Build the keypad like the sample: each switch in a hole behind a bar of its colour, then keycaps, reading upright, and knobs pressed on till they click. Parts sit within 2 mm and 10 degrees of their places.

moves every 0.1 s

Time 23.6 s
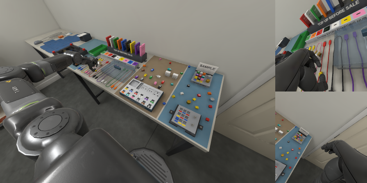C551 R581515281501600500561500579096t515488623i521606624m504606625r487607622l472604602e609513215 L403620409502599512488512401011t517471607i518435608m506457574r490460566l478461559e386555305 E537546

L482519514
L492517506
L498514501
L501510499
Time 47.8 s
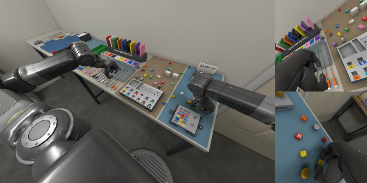C551 R577629312484599503596516479006t518532606i518562608m506544574r491540566l478539559e601563250 L456599359500600500456500410010t518471606i518435608m506457574r490460566l479461559e379557293 E537546

Ri500495500
Ri500495500
Rt500498500i500498499
Rt500500499i500498498m500500497r500501498l501501498
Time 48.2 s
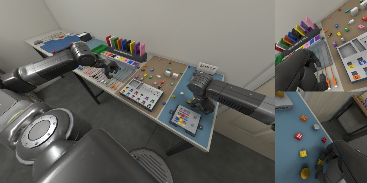C551 R577629312484599503596516479004t517532606i518559608m506544574r491540566l478539559e601563250 L456599359500600500456500410010t518471606i518435608m506457574r490460566l479461559e379557293 E537546

Rr500500497
Rt501504499i501497499m500500497l501500497
Rm500500497r499500497l500500498
Rm500500497r499500497l500500498
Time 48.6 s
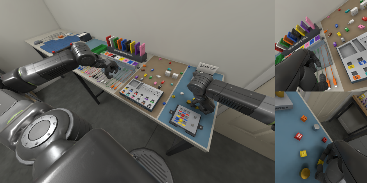C551 R577629312484599503596516479004t518533606i519559608m506544570r490540563l479539557e601563250 L456599359500600500456500410010t518471606i518435608m506457574r490460566l479461559e379557293 E537546

Ri500497499m500500497l500501498
Rt500503498m500500497r500501498l500501498
hold
hold
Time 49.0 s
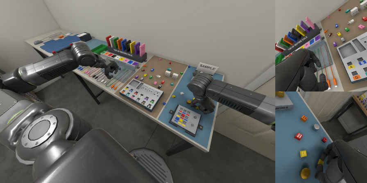C551 R577629312484599503596516479003t518533606i518559608m506544566r490541560l478540554e601563250 L456599359500600500456500410010t518471606i518435608m506457574r490460566l479461559e379557293 E537546

R501498499
hold
R500496499
R500493499
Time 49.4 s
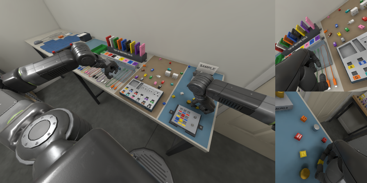C551 R577629312484599503596516479003t518533606i518559608m506544566r490541560l478540554e601563250 L456599359500600500456500410010t518471606i518435608m506457574r490460566l479461559e379557293 E537546

R498488499500498500500
R494483497500492500500
R487480495500484500500
R478481492500474500500
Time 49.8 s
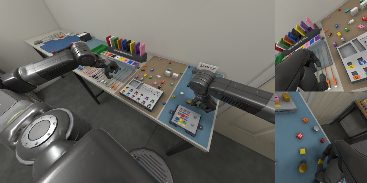C551 R574623311484599501598516489003t518533606i518559608m506544566r490541560l478540554e602560249 L456599359500600500456500410010t518471606i518435608m506457574r490460566l479461559e379557293 E537546

R471483489500466500500e505484495
R467486488500461500500e505484495
R467491488500460500500e505488495
R467496488500460500500e504493496
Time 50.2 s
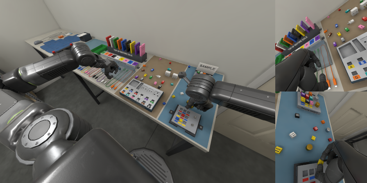C551 R564618308485599495594516532003t518533606i518559608m506544566r490541560l478540554e604554248 L456599359500600500456500410010t518471606i518435608m506457574r490460566l479461559e379557293 E537546

R468498488500462501500e503495496
R472502489500468501500
R479505492500475501500
R486510494500484500500
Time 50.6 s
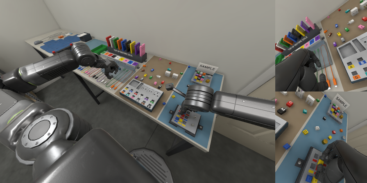C551 R551619303490599488565516574003t518533606i518559608m506544566r490541560l478540554e605554247 L456599359500600500456500410010t518471606i518435608m506457574r490460566l479461559e380557294 E537546

R493511497500491500500
R497511498
R500508499
R501505499
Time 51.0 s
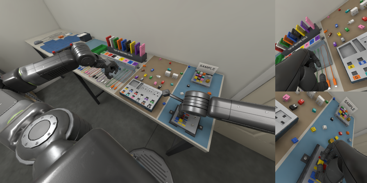C551 R549623302491599487559516579003t518533606i518559608m506544566r490541560l478540554e605556247 L456599359500600500456500410010t518471606i518435608m506457574r490460566l479461559e379557293 E537546

hold
hold
hold
R500499499501500501500
R499500499
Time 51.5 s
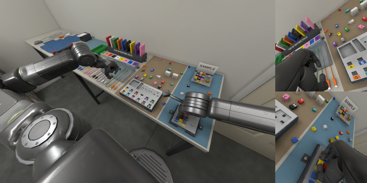C551 R549624302490599487559516579003t518533606i518559608m506544566r490541560l478540554e605557246 L456599359500600500456500410010t518471606i518435608m506457574r490460566l479461559e380557293 E537546

R499501499
R500501500
R501502500
hold
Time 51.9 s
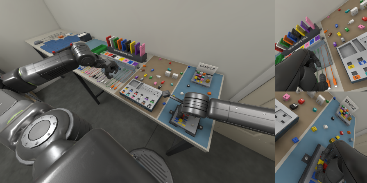C551 R549625303490599487559516579003t518533606i518559608m506544566r490541560l478540554e605557246 L456599359500600500456500410010t518471606i518435608m506457574r490460566l479461559e380557293 E537546

R500501499
hold
R500500499
Rt499502499i501496498r500501499
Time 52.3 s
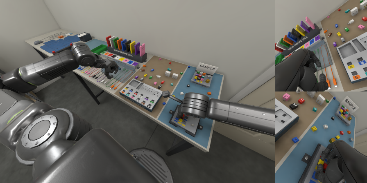C551 R549625303490599488559516579003t518533606i518559608m506544566r490541560l478540554e605558247 L456599359500600500456500410010t518471606i518435608m506457574r490460566l479461559e379557294 E537546

hold
R500500499501500501500t499501499i500498499
R501500499502501502500t501500500i499500500r500499501
R501499499502501503500t501499500i500501500
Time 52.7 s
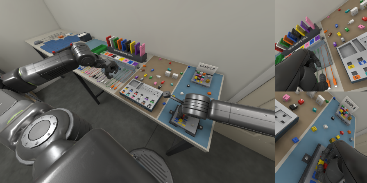C551 R548625303489599489559516579004t517533606i518559608m506544566r490542559l478540554e605558246 L456599359500600500456500410010t518471606i518435608m506457574r490460566l479461559e379557293 E537546

Rt501498500i500502500
Rt500497500i500503500
R500498499t500497500i500503500
R500494499i499504500m500500503r500500502l500500502
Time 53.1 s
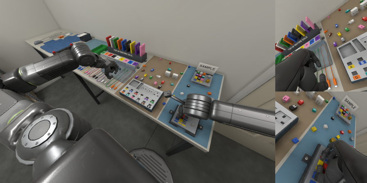C551 R548625302487599490559516579008t518530606i518562608m506544566r490541560l478540554e606558245 L456599359500600500456500410010t518471606i518435608m506457574r490460566l479461559e379557293 E537546

R500489499m500500505r500500504l500500503
R495487506500503500500m500500506r500500504e492490509
R485487517499508499500m500500505r500500504
R474493530499513498500m500500502l500500502
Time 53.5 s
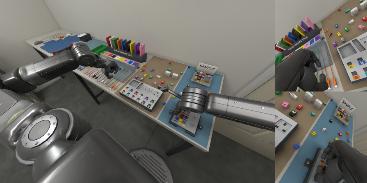C551 R544620307487599490564516575010t518529606i517565608m506543573r490541565l478540557e603556249 L456599359500600500456500410010t518471606i518435608m506457574r490460566l479461559e379557294 E537546

R466502538498516498500t499500500m500500502
R468510536498515498500
R475513528499512499500l500499501e460520526
R486514516500508499500e475524513
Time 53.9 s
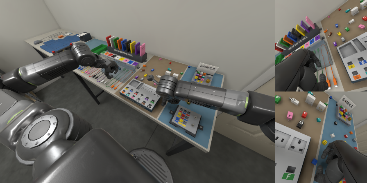C551 R534623319488599489577516562010t517529606i517565608m506543574r490541566l478540559e586560262 L456599359500600500456500410010t518471606i518435608m506457574r490460566l479461559e380557293 E537546

R495515506l501499501e488523505
R500512501501501500500e496517500
R501510499e498515499
R500505499e498511499
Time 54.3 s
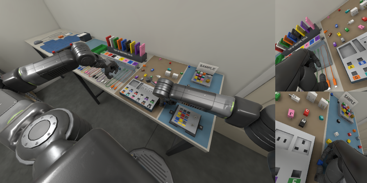C551 R532629321487599490579516559010t517529606i517565608m506543574r490541566l479539560e582568263 L456599358500600500456500410010t518471606i518435608m506457574r490460566l479461559e380557293 E537546

hold
hold
hold
Rt501505500i501494500
hold
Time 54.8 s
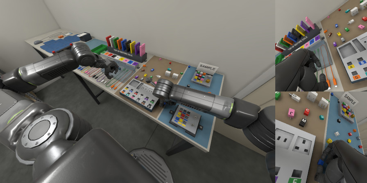C551 R532629321487599490579516559007t518531606i518563608m506543574r490541566l479539560e582569263 L456599359500600500456500410010t518471606i518435608m506457574r490460566l479461559e380557293 E537546

Rt500504500
Rt500502500i501494499
Rt500498500i500498499
Rt500500498i500497498m500500498r500500498l500500498
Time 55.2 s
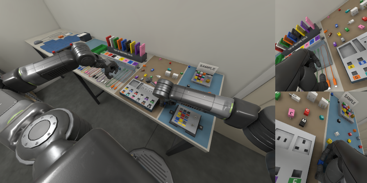C551 R532629321487599490579516559004t518532607i518558608m506543574r490541566l479539560e582569263 L456599359500600500456500410010t518471606i518435608m506457574r490460566l479461559e380557293 E537546

R501500499m500500497r500500497
Rt500504498i500497499m500500497l500500497
Rm500500497r500500497
Rt500503499m500500497r500500497l501501498
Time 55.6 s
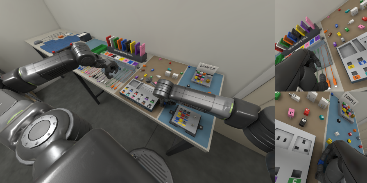C551 R533629321487599490579516560004t518533606i518559608m506543570r490540563l479539557e582569263 L456599359500600500456500410010t518471606i518435608m506457574r490460566l479461559e380557293 E537546

Rm500500497l501501498
Rm500500497r500501498l500501498
R500499500
R500498500e498506500
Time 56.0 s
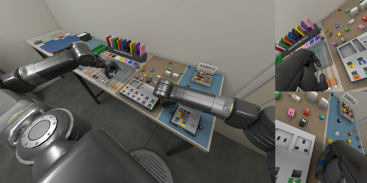C551 R533629321487599490579516560003t518533606i518559608m506543567r490541560l479540554e582569263 L456599359500600500456500410010t518471606i518435608m506457574r490460566l479461559e380557293 E537546

hold
R501497499
R502493498
R504489496500499500500
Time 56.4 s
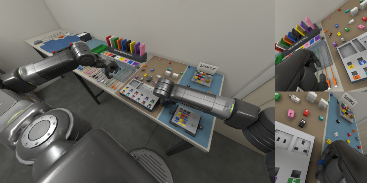C551 R533628321487599490579516560003t518533606i518559608m506543567r490541560l478540554e583570263 L456599358500600500456500410010t518471606i518435608m506457574r490460566l479461559e380557293 E537546

R513485491500496500500
R525482486500492500500
R538481478500488500500
R547483472500485500500e549486463
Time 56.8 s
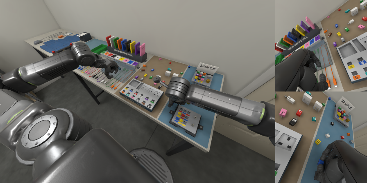C551 R544621314489599489571516569003t518533606i518559608m506543567r490541560l478540554e593567257 L456599358500600500456500410010t518471606i518435608m506457574r490460566l479461559e380557293 E537546

R546489473500485500500e545488461
R537496477500488500500
R523504485499492500500e519507476
R513509492499495500500
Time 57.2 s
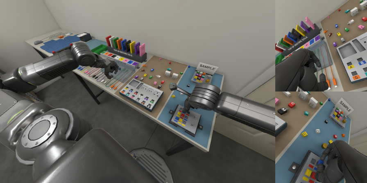C551 R557621307491599487560516579003t518533606i518559608m506543567r490541560l478540554e607565243 L456599359500600500456500410010t518471606i518435608m506457574r490460566l479461559e379557294 E537546

R505510497
R502509499
R501505499
hold
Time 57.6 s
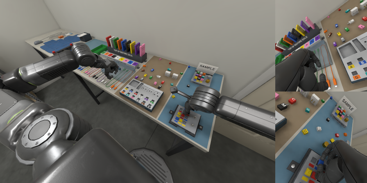C551 R557624306491599487559516579003t518533606i518559608m506543567r490541560l478540554e608568241 L456599359500600500456500410010t518471606i518435608m506457574r490460566l479461559e379557293 E537546

hold
hold
R500500499501501500500
hold
R500501499
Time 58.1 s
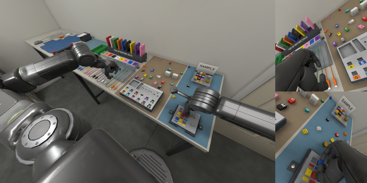C551 R557624306491599488559516579003t518533606i518559608m506543567r490541560l478540554e608568241 L456599359500600500456500410010t518471606i518435608m506457574r490460566l479461559e379557294 E537546

R500501500
R500502500
R500502499
hold
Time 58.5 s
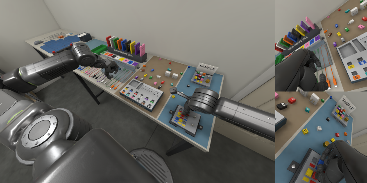C551 R557625307491599488559516579003t518533606i518559608m506543567r490541560l478540554e608569241 L456599359500600500456500410010t518471606i518435608m506457574r490460566l479461559e380557294 E537546

hold
R501500500
hold
hold
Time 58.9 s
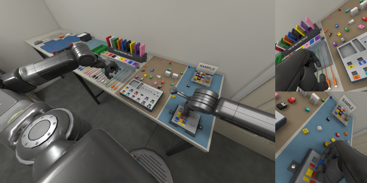C551 R557625307491599488559516579003t518533606i518559608m506543567r490541560l478540554e608569241 L456599359500600500456500410010t518471606i518435608m506457574r490460566l479461559e380557294 E537546

hold
hold
hold
R501499499501500502500t500501499i500497499r500500499
R501499499502501503500t500501500i500499500r500500499
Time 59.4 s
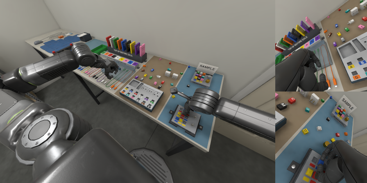C551 R557625307489599488559516579003t518533606i518559608m506543567r490541559l478540554e608569241 L456599359500600500456500410010t518471606i518435608m506457574r490460566l479461559e380557294 E537546

R501499499502501503500t500499500i500501500r500500501
R500499499t500498500i500502500r500500501
R500498499t500497500i500503500
R500496499t500496500i499505500m500500501l500500501
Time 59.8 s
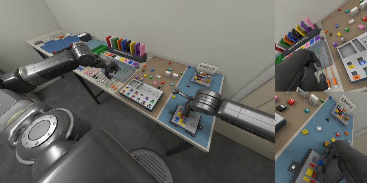C551 R557625307487599490560516579007t518531606i518561609m506543567r491541560l479540554e609570239 L456599359500600500456500410010t518471606i518435608m506457574r490460566l479461559e379557294 E537546

R500492499t500498500m500500504r500500502l500499502
R502488499500501500500i500503499m500500506r500498503l500499504
R509484501500507500500i500501499r500498503
R518482502500515500500m500500504r500499503l501499502
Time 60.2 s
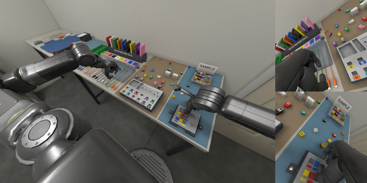C551 R559620307487599491564516575010t518529606i518565608m506543572r491539563l478539558e609568240 L456599359500600500456500410010t518471606i518435608m506457574r490460566l479461559e379557294 E537546

R529485504499526499500l500500502
R539491505499535499500e499494504
R543497507499539499500r499501501l500500501e498498504
R545501507499540499500r499501501e496501505
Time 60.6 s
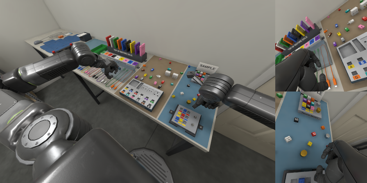C551 R574617309484599496591516537010t518529606i518565608m506543574r490540565l478539560e609565240 L456599359500600500456500410010t518471606i518435608m506457574r490460566l479461559e379557293 E537546

R544505506499540500500e495497507
R543508506499539500500r500500501e495492508
R539510506499535499500e494489510
R533512505499530499500e493493510
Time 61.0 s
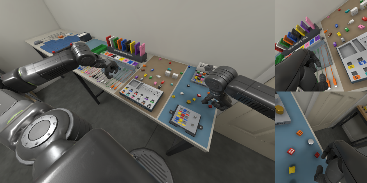C551 R589620312484599502598516492010t518529606i518565608m506543574r490540566l478539560e607563243 L456599359500600500456500410010t518471606i518435608m506457574r490460566l479461559e379557293 E537546

R524514503499522500500
R516515501500515500500
R508515500500507500500
R503513499
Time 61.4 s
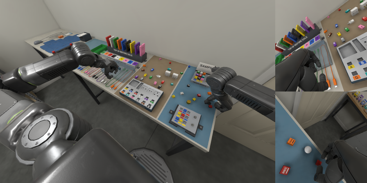C551 R596626313485599505594516469010t518529606i518565608m506543574r490540566l478539560e605565245 L456599359500600500456500410010t518471606i518435608m506457574r490460566l479461559e379557293 E537546

R500510499
R500507499
hold
hold
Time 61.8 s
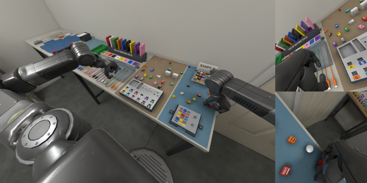C551 R596629313485599505594516469010t518529606i518565608m506543574r490540566l478539560e605567245 L456599359500600500456500410010t518471606i518435608m506457574r490460566l479461559e379557293 E537546

R500499499
hold
hold
Rt500505500i501495500
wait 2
Ri500495500
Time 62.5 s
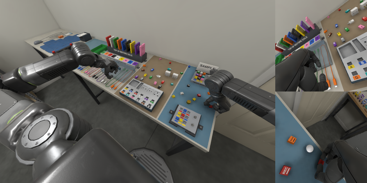C551 R596629313485599505594516469004t518533606i518561608m506543574r490540566l478539560e605567245 L456599359500600500456500410010t518471606i518435608m506457574r490460566l479461559e379557293 E537546

Rt500498500i500499500
Rt500499499i500498499m500500499r500500499l500500499
Rt500501498m500500497r500500497l501500497
Rt500503499i500496499
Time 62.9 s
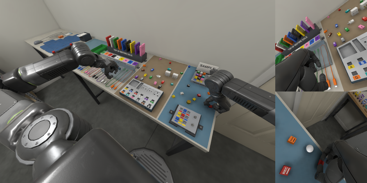C551 R596629313485599505594516469004t518532606i518559608m506543572r490540564l479539558e605567245 L456599359500600500456500410010t518471606i518435608m506457574r490460566l479461559e379557293 E537546

Rm500500497r500500497
Rm500500497r500500497l500500497
Ri501496498m500500497
Rt500504498m500500497r500501498l500501498
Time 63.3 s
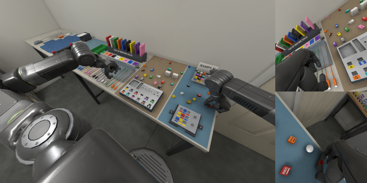C551 R596629313485599505594516469003t518533607i518558608m506543569r490540561l479539555e605567245 L456599359500600500456500410010t518471606i518435608m506457574r490460566l479461559e379557293 E537546

Rm500501498r500501498
hold
hold
R500498499
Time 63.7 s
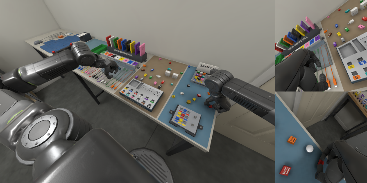C551 R596629313485599505594516469004t518533606i519559608m506544567r490541560l479540554e605567245 L456599359500600500456500410010t518471606i518435608m506457574r490460566l479461559e379557293 E537546

hold
R500496499
R500492499
R498487499500498500500
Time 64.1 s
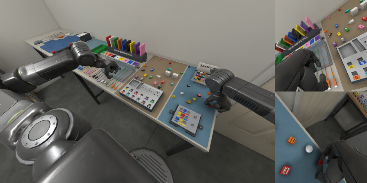C551 R596628313485599505594516469004t518533607i519559608m506544567r490541560l479540554e605566245 L456599359500600500456500410010t518471606i518435608m506457574r490460566l479461559e379557293 E537546

R489480498500490500500
R478476497500481500500
R466476496500471500500e504483497
R458480496500464500500e503483498
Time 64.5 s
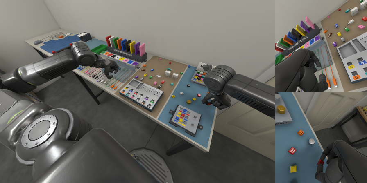C551 R586619312484599500599516498004t518533607i519559608m506544567r490541560l479540554e607562244 L456599359500600500456500410010t518471606i518435608m506457574r490460566l479461559e379557293 E537546

R453486495500459500500e501487499
R450491495500457501500e500492500
R450495495500457501500e499495501
R452500495500458501500e497498504
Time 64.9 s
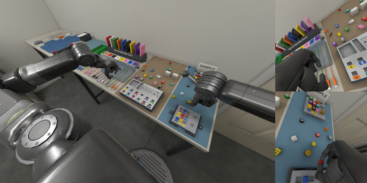C551 R569616311486599492587516547004t518533607i519559608m506544567r490541560l479540554e607558244 L456599359500600500456500410010t518471606i518435608m506457574r490460566l479461559e379557294 E537546

R457504496500463500500
R465509496500470500500
R477512497500481501500
R488515498500489501500
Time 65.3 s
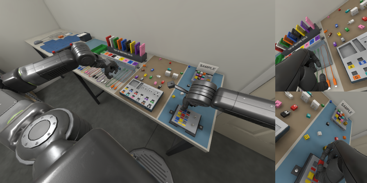C551 R554620309491599487558516580004t518533607i519559608m506544567r490541560l479540554e606559245 L456599359500600500456500410010t518471606i518435608m506457574r490460566l479461559e380557293 E537546

R496513499
R499510499
R500505499
hold
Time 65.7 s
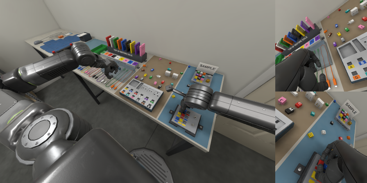C551 R553624309491599487556516581004t518533607i519559608m506544567r490541560l479540554e605562246 L456599359500600500456500410010t518471606i518435608m506457574r490460566l479461559e379557293 E537546

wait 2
R501499499500501500500
R501500499500503500500
R501501500
R501501500
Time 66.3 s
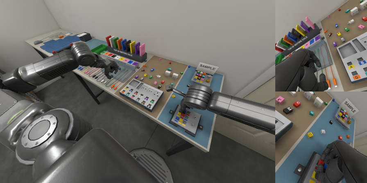C551 R553624309491599487558516580004t518533607i519559608m506544567r490541560l479540554e605562246 L456599359500600500456500410010t518471606i518435608m506457574r490460566l479461559e379557293 E537546

R501502499
hold
R500501499
hold
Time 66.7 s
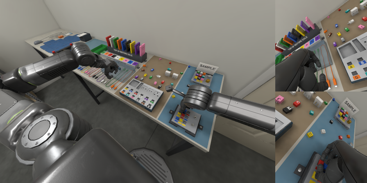C551 R553625309491599487558516579004t518533607i519559608m506544567r490541560l479540554e605563246 L456599359500600500456500410010t518471606i518435608m506457574r490460566l479461559e379557293 E537546

hold
hold
R501499499502500502500t500502499i500497499r500501499l500501499
R501499499502500503500t500501500i500499500r500501500l500500499
